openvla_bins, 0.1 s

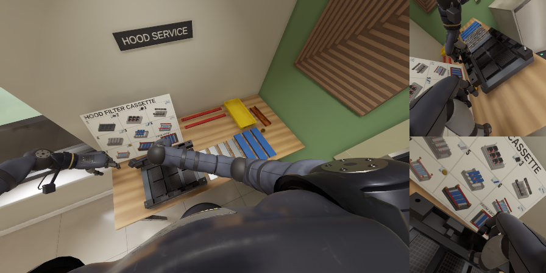R -207 89 705, 7 52 85, -37 -78 50, 13, tips 15 28 124, 16 67 125, 7 45 63, -10 42 56, -22 42 51. L -433 155 622, 0 53 85, -93 32 -20, 40, tips 15 -9 124, 15 -84 126, 6 -44 74, -10 -40 66, -21 -39 60. Base. Head -18 58. Camera 747, 0 -53 -85

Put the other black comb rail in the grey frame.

128 128 129 128 128 129 0 128 128 128 128 128 128 128 128 128 128 128 128 128 128 128 128 128 128 128 128 128 105 128 128 128 128 128 128 128 128 128 128 128 128 128 128 128 128 128 128 128 128
